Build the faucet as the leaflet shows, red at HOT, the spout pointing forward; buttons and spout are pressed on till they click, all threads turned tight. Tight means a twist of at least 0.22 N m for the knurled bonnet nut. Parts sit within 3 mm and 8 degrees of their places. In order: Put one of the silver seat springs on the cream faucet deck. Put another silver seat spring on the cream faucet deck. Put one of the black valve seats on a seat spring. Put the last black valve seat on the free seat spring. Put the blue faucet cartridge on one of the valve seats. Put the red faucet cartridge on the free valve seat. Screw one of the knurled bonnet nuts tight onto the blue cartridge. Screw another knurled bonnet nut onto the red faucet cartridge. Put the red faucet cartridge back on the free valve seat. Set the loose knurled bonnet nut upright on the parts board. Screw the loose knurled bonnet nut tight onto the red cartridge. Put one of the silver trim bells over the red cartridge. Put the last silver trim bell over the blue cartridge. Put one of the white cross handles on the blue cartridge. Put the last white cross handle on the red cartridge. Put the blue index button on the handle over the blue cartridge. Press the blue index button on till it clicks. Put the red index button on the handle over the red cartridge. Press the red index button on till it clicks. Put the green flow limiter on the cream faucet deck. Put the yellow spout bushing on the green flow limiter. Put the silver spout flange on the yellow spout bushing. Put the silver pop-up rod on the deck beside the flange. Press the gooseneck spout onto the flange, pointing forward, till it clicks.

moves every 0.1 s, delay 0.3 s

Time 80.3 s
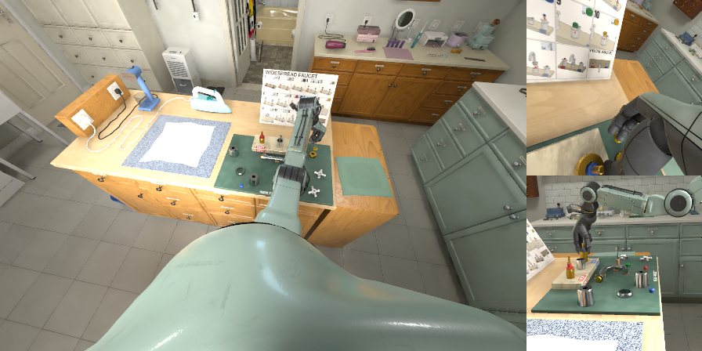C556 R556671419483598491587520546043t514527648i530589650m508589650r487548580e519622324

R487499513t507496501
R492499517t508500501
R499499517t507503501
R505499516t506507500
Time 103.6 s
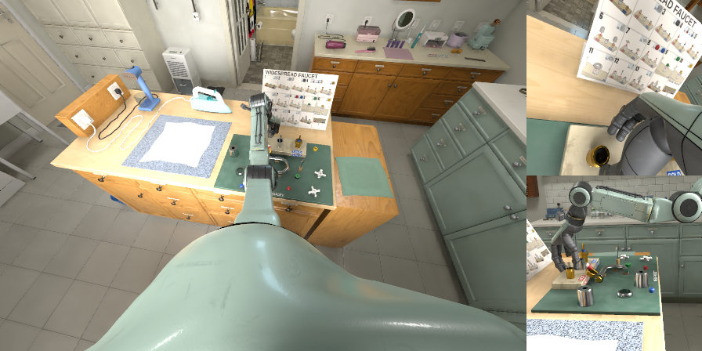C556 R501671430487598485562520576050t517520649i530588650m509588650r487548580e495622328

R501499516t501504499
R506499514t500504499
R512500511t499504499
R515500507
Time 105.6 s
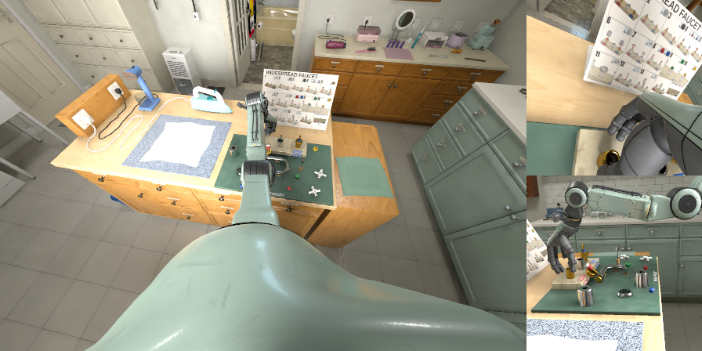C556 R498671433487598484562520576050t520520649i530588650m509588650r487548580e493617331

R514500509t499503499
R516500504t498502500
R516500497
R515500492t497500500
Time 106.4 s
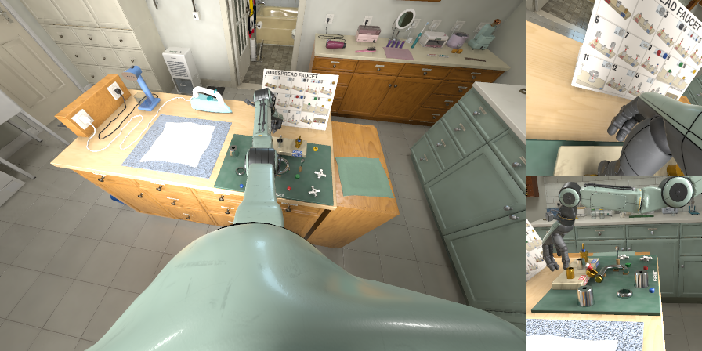C556 R508670436487598485562520576044t520526648i530588650m509588650r487548580e498613333

R488500488t500496501
R484500493
R482500499
R483501504t503499500
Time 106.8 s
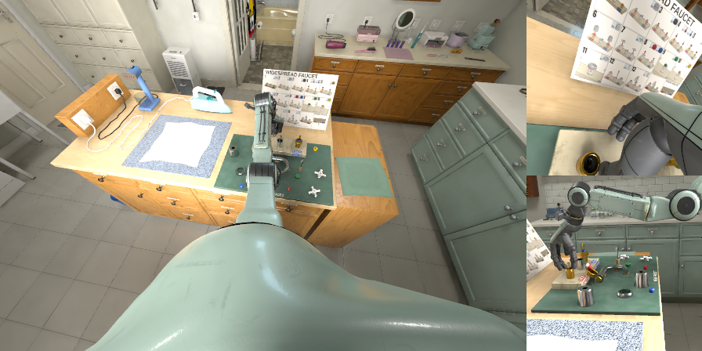C556 R506671430487598485562520576045t518524648i530588650m509588650r487548580e497622328

R490500504t503501500
Rt503502500
hold
Rt502503500
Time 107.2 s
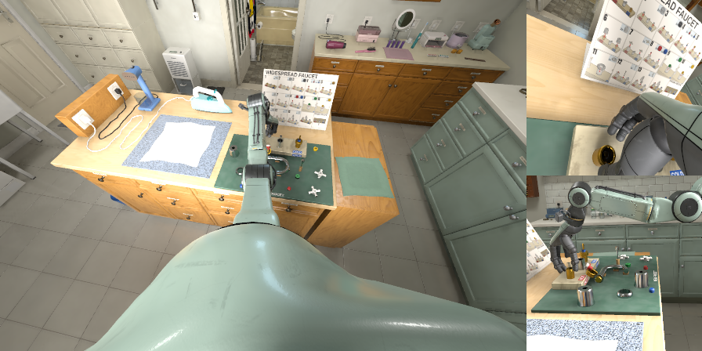C556 R499671430487598485562520576049t519521649i530588650m509588650r487548580e494622328

Rt501503500
Rt501504499
R500495501t500504499
R500487501
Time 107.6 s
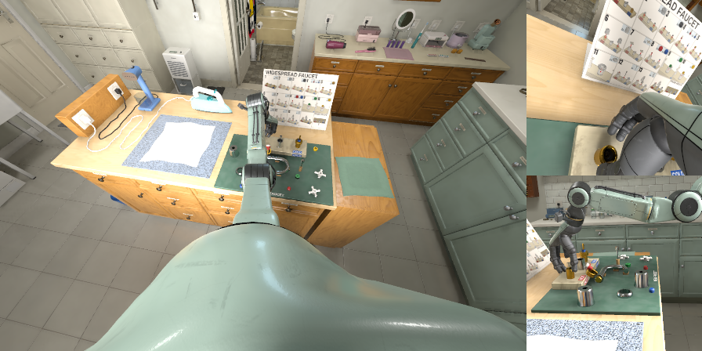C556 R499671430487598485562520576048t520521649i530588650m509588650r487548580e494622328

R500483501t500504500
R500484500t499501500
R500489499t499499500
R500495500t499498500
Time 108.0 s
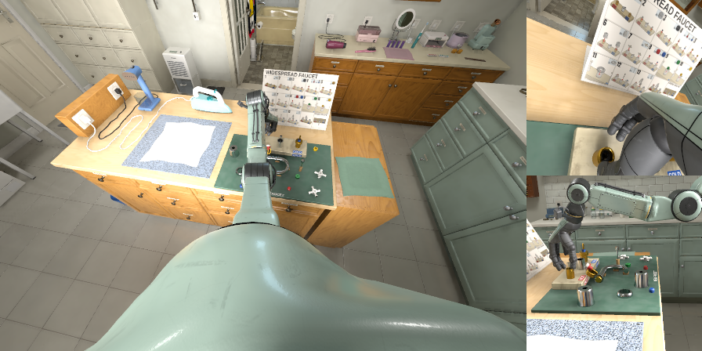C556 R499666430487598485562520576045t521525648i530588650m509588650r487548580e494621329

hold
hold
Rt500499500i500502500
Rt499491502i498511502m499490496
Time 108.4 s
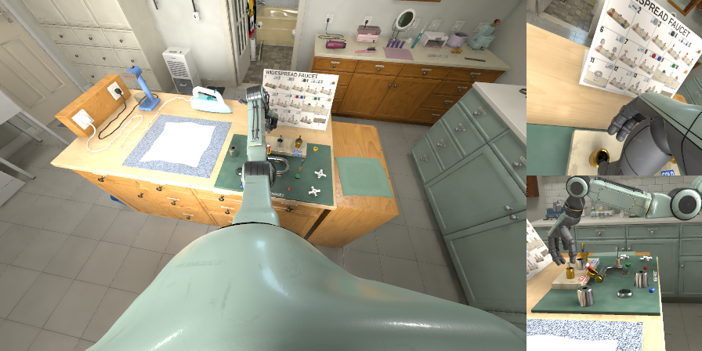C556 R499663430487598485562520576046t520524648i530588650m509588650r487548580e494620329

Rt499478502i494524502m498474476
Rt500469500i492529500m499466453
Rt501472497i493525496m500476447
Ri494513496m501490465
Rt500493498m501497488
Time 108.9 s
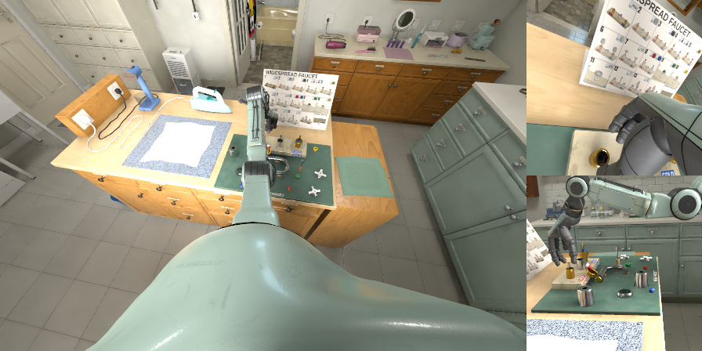C556 R499663430487598485562520576060t519509651i527606653m507569635r487548580e494620329

Rm501500496
hold
Ri500503499
hold
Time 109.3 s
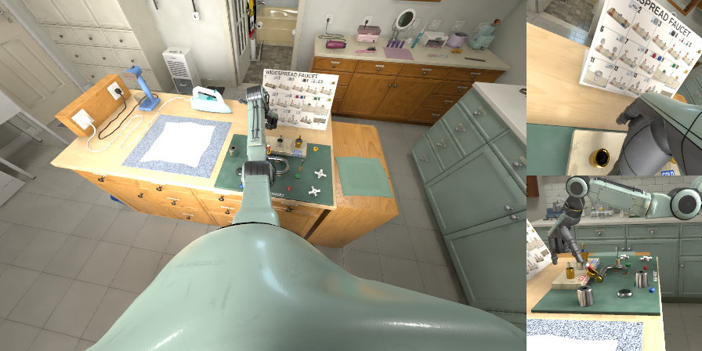C556 R499663430487598485562520576081t520487648i520622649m508552592r487548580e494620329

hold
R499498500499497498500t500505501i500499500
R499496499499493497500t500509501i500495501
R499495499498490496500t500511501i500492501
R500495498497487494500t500511500i500493500
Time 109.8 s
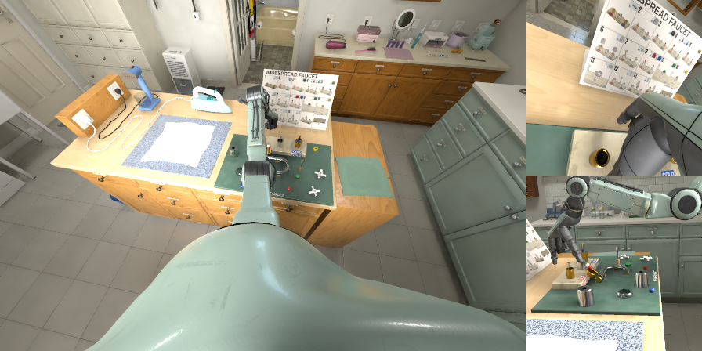C556 R499663430488598484562520576083t519487647i520624649m508553590r487548580e494619329

R499495497497485493500t500511500i500495499
R499495495497484492500t500511500
R499496494498484492500t500511500i500496499
R499497494499484492500t500511500i500493499
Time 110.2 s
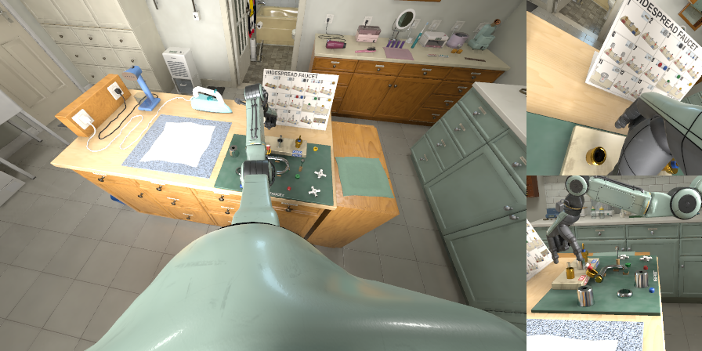C556 R499661429498598480549518585063t520500649i520612652m508553590r487548580e493619329

R499498494499484492500t500511500i500490500
R499498493499484492500t500510500i500489500
R499499492499484492500t500509500i500489500
R500498493500484492500t500508500i500489500
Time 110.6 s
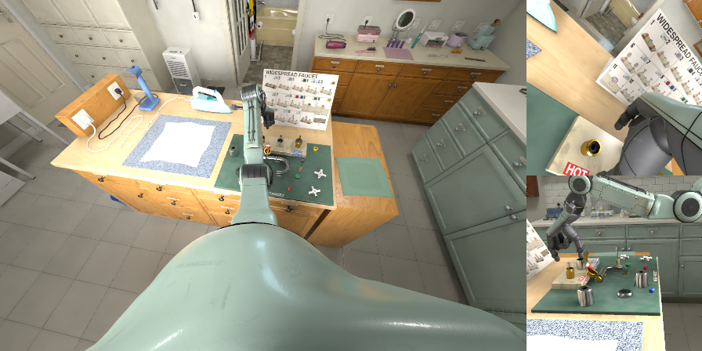C556 R500659427516596479529516594047t519513649i520605650m508553590r487548580e491623326

R500499492500484492500t500507500i500489500
R500499492501484492500t500502500i500495500
R500500492502484492500t500502500i500495500
R500501491502484492500t500503499i500495499r500500499
